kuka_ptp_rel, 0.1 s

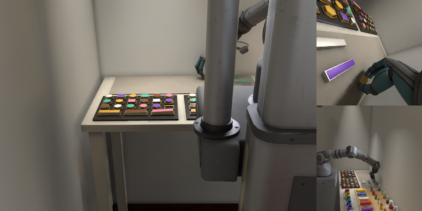R joints 29 70 50 76 -10 46 -109, 551 132 25, 23 7 -97, -26 96 0, 26, tips 12 20 105, 18 58 106, 3 59 106. Torso joints 502. Base. Camera -618 224 430, 91 7 -42, 7 -100 -2

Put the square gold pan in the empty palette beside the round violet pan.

GRIP(5.9)
SET_thumb({thumb_x 0.1, thumb_y 1.6, thumb_z 0.0})
SET_index({index_x 0.0, index_y -3.4, index_z -0.9})
SET_middle({middle_x 0.0, middle_y -3.8, middle_z -0.9})
